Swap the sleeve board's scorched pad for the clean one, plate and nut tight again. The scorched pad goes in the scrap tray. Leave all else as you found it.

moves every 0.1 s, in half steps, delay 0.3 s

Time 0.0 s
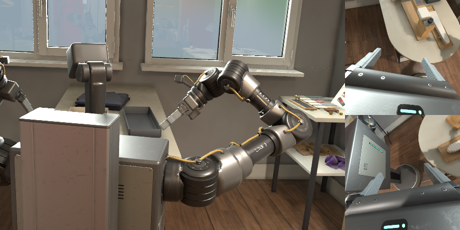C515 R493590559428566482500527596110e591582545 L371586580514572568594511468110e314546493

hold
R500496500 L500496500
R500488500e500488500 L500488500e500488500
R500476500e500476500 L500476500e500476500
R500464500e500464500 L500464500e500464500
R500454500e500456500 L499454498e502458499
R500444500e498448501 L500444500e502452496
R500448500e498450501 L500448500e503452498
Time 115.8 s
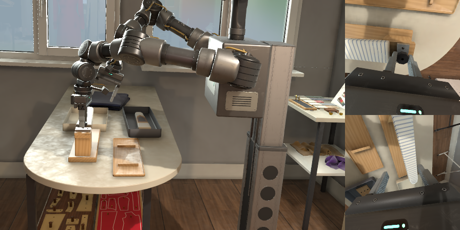C515 R424600693467594494407466489079e473504745 L415617638500600500498500400029e467534606

L499506503500550500500
L499506503500600500500
L499506503500628500500
L501506502500630500500
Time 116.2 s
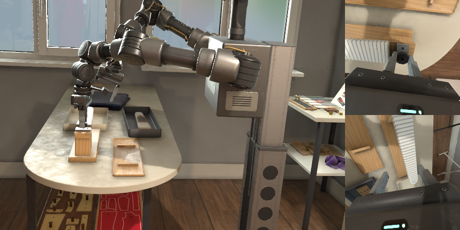C515 R424600693467594494407466489079e473504745 L415617638500600500489500401029e467533607

L501506502500632500500e501488495
L502506503500632500500
L502506503500632500500e500500500
L502506503500632500500e499504498
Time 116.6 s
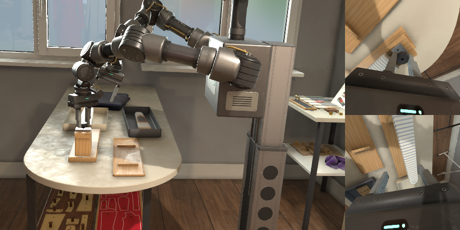C515 R424600693467594494407466489079e473504745 L415617639500600500417500445029e467529606

L501506502500630500500e498506497
L503506501500632500500e499502498
L503506501500630500500e499502498
L503506501500630500500e499504498
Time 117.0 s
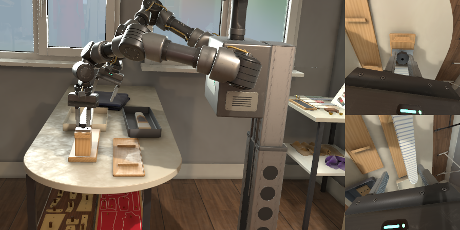C515 R424600693467594494407466489079e473504745 L416617639500600500405500531029e467529606

L503506501500630500500e499502498
L503506501500632500500e499502503
L503506501499632498500e500504504
L503506501499630498500e499508503
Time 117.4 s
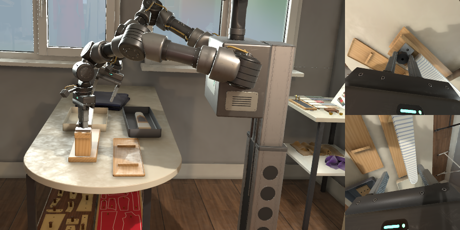C515 R424600693467594494407466489079e473504745 L416617639500600500463500593029e467529606

L502506499500630500500e499502503
L500506500500632500500e499504503
L500506500499632498500e500504504
L500506500499632498500e499508503
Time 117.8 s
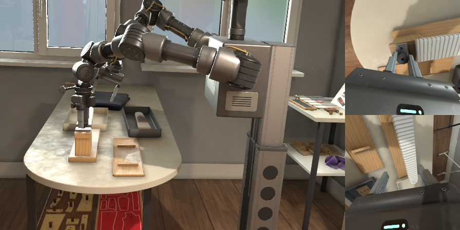C515 R424600693467594494407466489079e473504745 L416617638500600500549500587029e467529606

L500506500500632500500e499504503
L500506500500632500500e499504503
L500506500500632500500e500500504
L498506501500622500510
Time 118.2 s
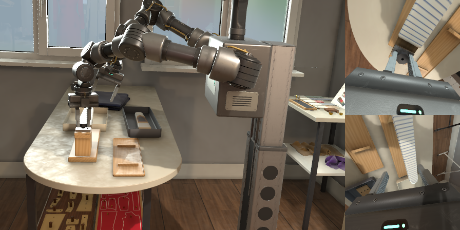C515 R424600693467594494407466489079e473504745 L416617638500600500599500516029e467529606

L500506500500582500500
hold
hold
L500498500500492500500
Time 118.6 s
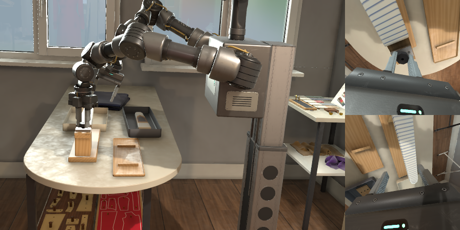C515 R424600693466594494407466489079e473504745 L415618638500600500582500442039e468528607

L500498500500452500500
L500498500500408500500
L500500500500382500500
L500500500500374500500
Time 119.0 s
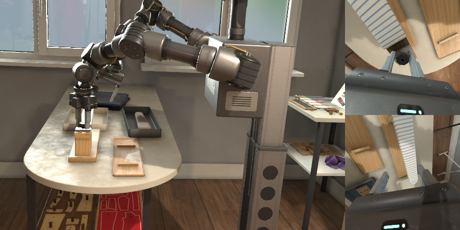C515 R424600693467594494407466489079e473504745 L415618638500600500582500443039e468527607

L502500499500374500500
L502498499500372500500e499520505
L502498499499374498500e500504504
L501500502500374500500e501498502
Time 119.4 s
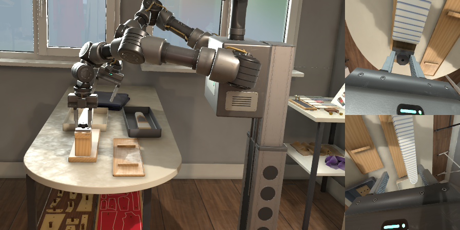C515 R424600693467594494407466489079e473504745 L415618639500600500598500519039e467532606

L501500502498374501500e501496502
L500498500498372501500
L500498500500372500500e500500500
L500500500500374500500e500496496
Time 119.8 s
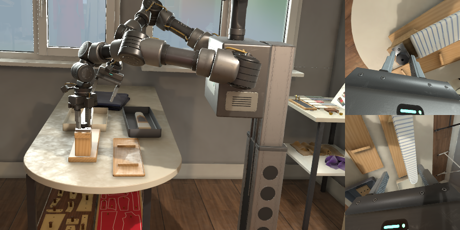C515 R424600694467594494407466489079e473504745 L415618639500600500539500592039e467534606

L500500500500374500500e500496496
L501498502500374500500e500500500
L502498499500374500500e500500500
L502498499500374500500e500496496
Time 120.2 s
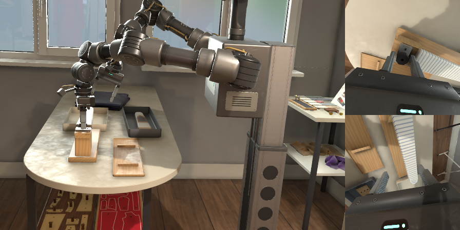C515 R424600693467594494407466489079e473504745 L415617639500600500455500589039e467534606

L500500500500372500500e500496496
L500500500500372500500e500500500
L501498502500374500500e499504498
L501498502500374500500e500498500
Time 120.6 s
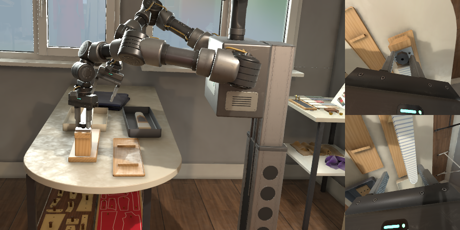C515 R424600693467594494407466489079e473504745 L415617639500600500402500522039e467534606

L500500500500374500500e500498500
L500500500500374500500e501496502
L502500499500372500500
L502498499500374500500e500502500
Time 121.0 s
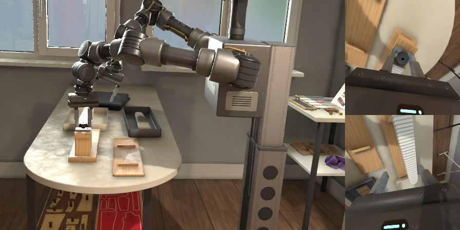C515 R424600693467594494407466489079e473504745 L415617639500600500420500440039e467533606

L500498500500374500500
L500498500500380500480
L503500501500422500500
L501502497500466500500
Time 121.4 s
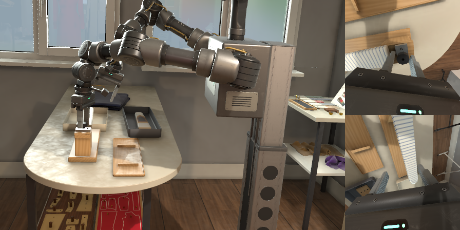C515 R424600693467594494407466489079e473504745 L415617639500600500494500400039e467534606

L499500498
hold
hold
hold
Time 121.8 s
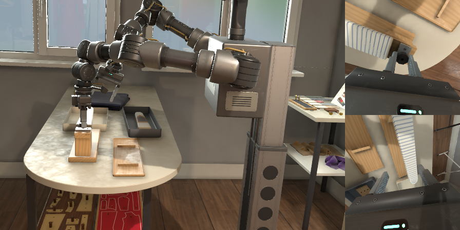C515 R424600693467594494407466489079e473504745 L416617639500600499529499404029e466537607

hold
L498500501500548500500
L498500501500596500500e501478495
L498500501500624500500
L498500501500626500500
L499500503500626500500
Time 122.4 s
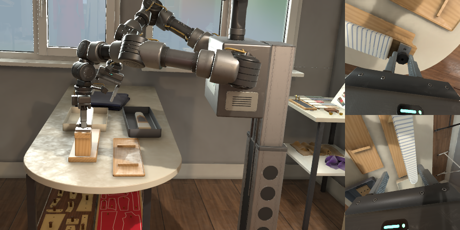C515 R424600693467594494407466489079e473504745 L416617638500600499510499401029e467535607

L499500503500626500500
L499500503500626500500
L499500503500628500500e502490503
L499500503500626500500e500500500
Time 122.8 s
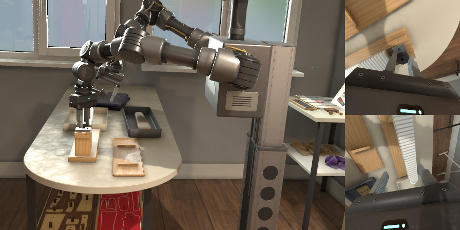C515 R424600693467594494407466489079e473504745 L416617638499600500440499420029e467531606

L500500504500626500500e499504503
L500500504500626500500e500502504
L500500504500626500500e500502504
L502500503500624500500e500502504
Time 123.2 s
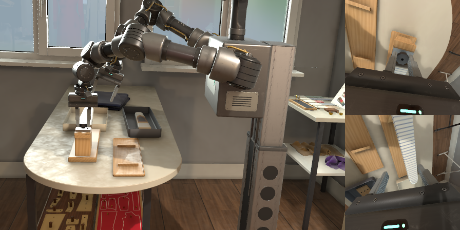C515 R424600693467594494407466489079e473504745 L415617638500600500400500504029e467529606

L502500503500626500500e500500504
L502500503500626500500e500500504
L502500503500624500500e500500504
L502500503500626500500e500500504
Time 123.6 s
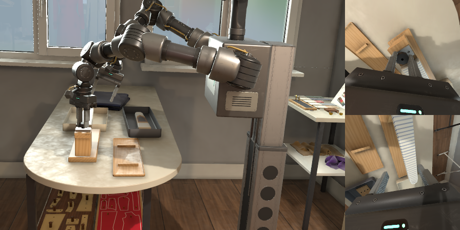C515 R424600693467594494407466489079e473504745 L415617638500600500438500578029e467529606

L504500502500626500500e500500504
L503500501500626500500e500500504
L503500501500624500500e500500504
L503500501500624500500e499504503
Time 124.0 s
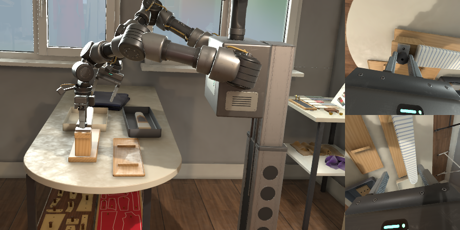C515 R424600693467594494407466489079e473504745 L415617639500600500519500598029e467529606

L503500501500626500500e499504503
L503500501500624500500e500500500
L502500499500626500500e500500500
L500500500500626500500e501496502
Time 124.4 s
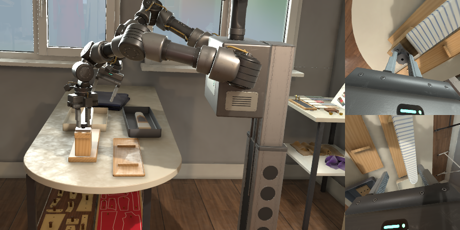C515 R424600693467594494407466489079e473504745 L415617639500600500586500550029e467529607

L500500500500618500510
L500500500500576500500
L500500500500532500500
hold
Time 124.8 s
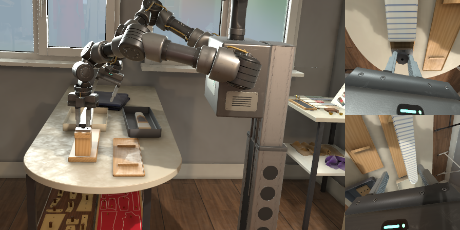C515 R424600694467594494407466489079e473504745 L416617639500600500594500467029e468528607

L500500500500492500500
L500500500500452500500
L500500500500406500500
L500500500500380500500
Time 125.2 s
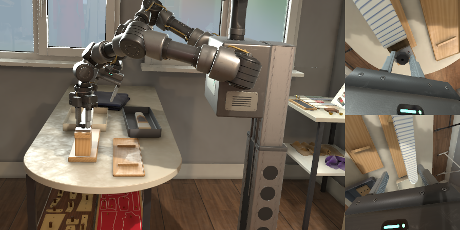C515 R424600694467594494407466489079e473504745 L416617639500600500584500446039e468527607

L502500499500374500500
L502500499500372500500
L501500497500372500500e497518499
L502500499499374498500e499508503
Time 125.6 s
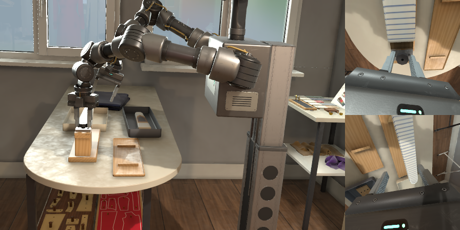C515 R424600693467594494407466489079e473504745 L415617639500600500600500506039e467532606

L500500500500376500500e501496502
L501500502498374501500e501496502
L500498500498374501500e500500500
L500498500500374500500e499504498
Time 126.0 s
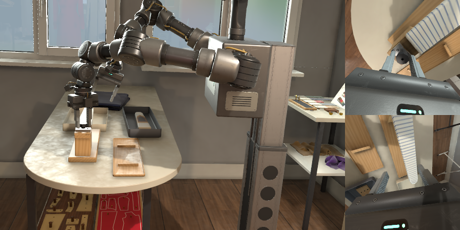C515 R424600693467594494407466489079e473504745 L416617639501600500559499580039e467534606

L500500500500374500500e500500500
L500500500500374500500e500500500
L501500502500374500500e500500500
L500500500500374500500e499500494
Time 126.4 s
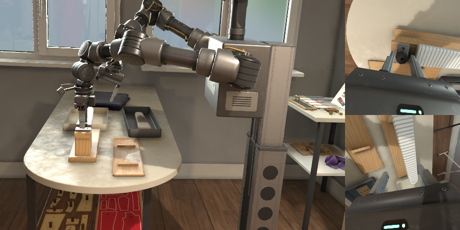C515 R424600694467594494407466489079e473504745 L416617639500600500477500597039e467534606

L502500499500372500500e500500500
L502500499500372500500e500500500
L500500500500374500500e500500500
L500500500500374500500e501496502
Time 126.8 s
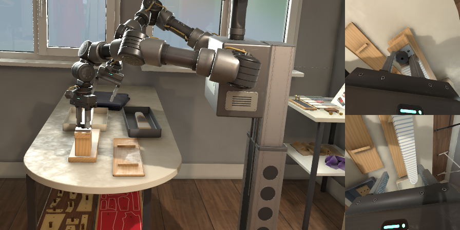C515 R424600694467594494407466489079e473504745 L415617639500600500411500546039e467534606

L500498500500374500500e501496502
L500498500500372500500e500500500
L500500500500374500500e500500500
L502500499500374500500e500500500
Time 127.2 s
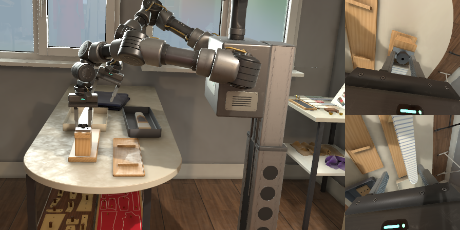C515 R424600693467594494407466489079e473504745 L415617639500600500408500461039e467533606

L502500499500374500500e499504498
L500500500500374500500
L500500500500380500480
L500500500500420500500
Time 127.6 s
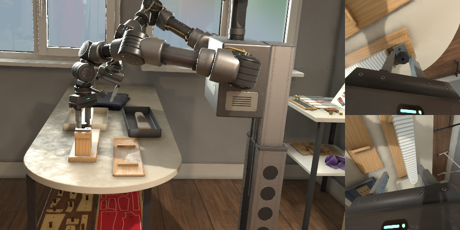C515 R424600693467594494407466489079e473504745 L416617639500600500470500405039e467534606

hold
L500500500500494500500
L501500502
hold
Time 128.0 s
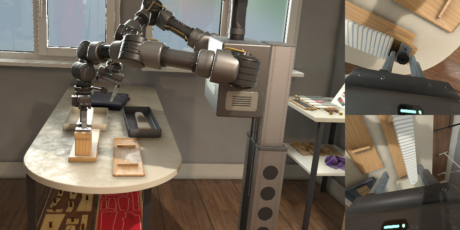C515 R424600693467594494407466489079e473504745 L415617638500600499536499407029e466537607

hold
hold
L501500502500548500500
L501500502500598500500e501476490
L501500502500624500500
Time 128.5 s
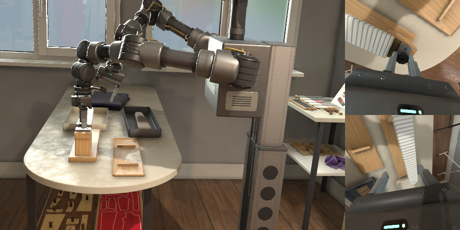C515 R424600693467594494407466489079e473504745 L415617638500600499537499407029e466537607

L501500502500626500500
L501500502500626500500
L501500502500628500500
L501500502500628500500
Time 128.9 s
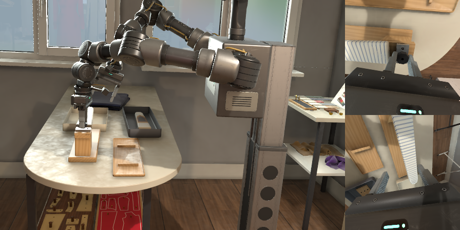C515 R424600693467594494407466489079e473504745 L415617638500600500475500403029e467532606

L501500502500626500500e501494502
L501500502500626500500e499502503
L501500502500626500500e499502503
L501500502500626500500e499504503
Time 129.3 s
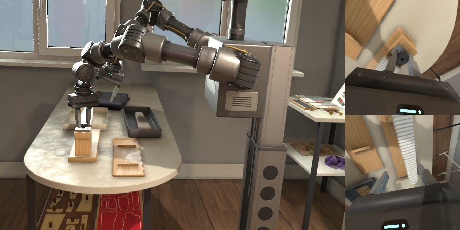C515 R424600693467594494407466489079e473504745 L415617638499600500415500447029e467529606

L501500502500626500500
L501500502500626500500e500502504
L501500502500626500500e499506503
L501500502500626500500e499506503
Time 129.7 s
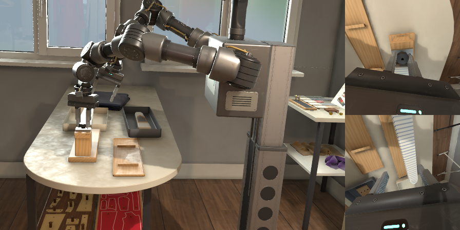C515 R424600693467594494407466489079e473504745 L415617639500600501409500541029e467529606

L501500502500626500500e500500504
L501500502500626500500e500502504
L501500502500626500500e500500504
L501500502500626500500e500502504
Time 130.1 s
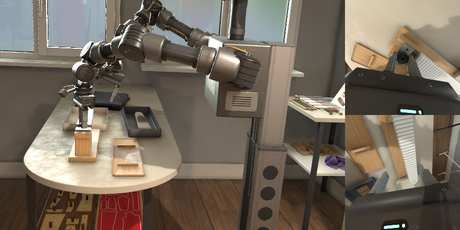C515 R424600693467594494407466489079e473504745 L416617638500600500472500596029e467529606

L501500502500628500500e500502504
L501500502500628500500e500502504
L501500502500626500500e501498502
L501500502500626500500e500500500
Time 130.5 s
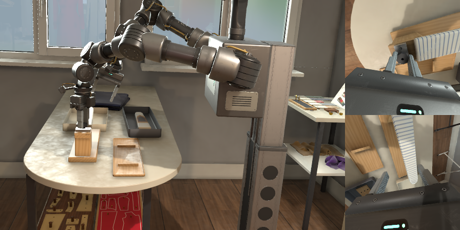C515 R424600693467594494407466489079e473504745 L416617638500600500555500583029e467529606

L501500502500626500500e500500500
L501500502500626500500e501496502
L501500502500618500510
L501500502500578500500
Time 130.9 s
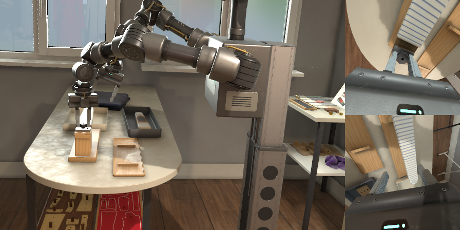C515 R424600693467594494407466489079e473504745 L416617638500600500599500511029e467529607

L501500502500534500500
hold
L499500498500492500500
L499500498500450500500
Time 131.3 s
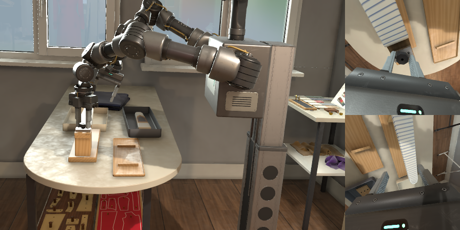C515 R424600694467594494407466489079e473504745 L416618639500600500585500447039e468527607

L500500500500406500500
L500500500500380500500
L500500500500374500500
L502500499500374500500
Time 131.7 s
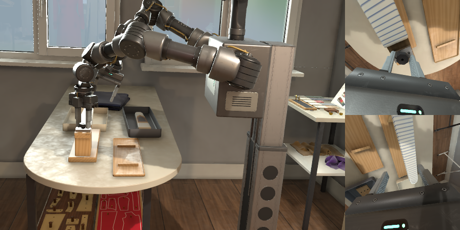C515 R424600693467594494407466489079e473504745 L416617639500600500590500457039e468528607

L502500499500374500500e497518499
L502500499500374500500e499506498
L500498500500374500500e500500500
L500498500500374500500e500500500
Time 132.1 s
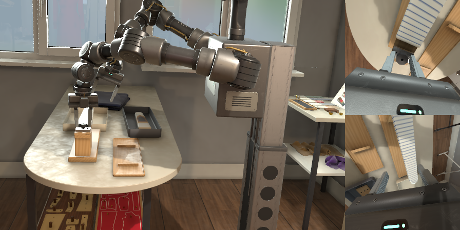C515 R424600694467594494407466489079e473504745 L415617639500600500592500539039e467533606

L500500500500374500500e500498500
L500500500500374500500e500498500
L500500500500374500500e500500500
L500500500500374500500e500500500
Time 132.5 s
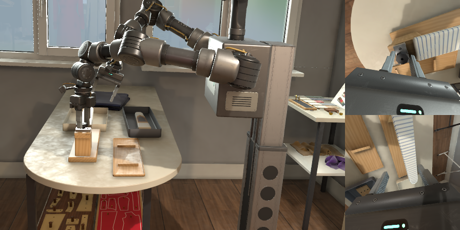C515 R424600693467594494407466489079e473504745 L416617639500600500519499598039e467534606

L502500499500374500500e500502500
L502498499500374500500e500502500
L502500499500374500500e500502500
L500500500500374500500e501496502
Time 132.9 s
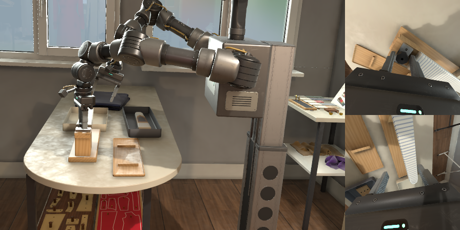C515 R424600693467594494407466489079e473504745 L415618639500600501438500578039e467534606

L500500500500372500500e501496502
L500500500500372500500e500500500
L500500500500372500500e499504498
L500500500500372500500e500498500
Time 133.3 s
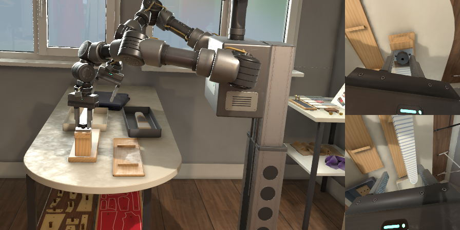C515 R424600693467594494407466489079e473504745 L415617639500600500400500503039e467534606

L500500500500374500500e500498500
L500498500500374500500e500500500
L500498500500374500500e500502500
L502500499500374500500
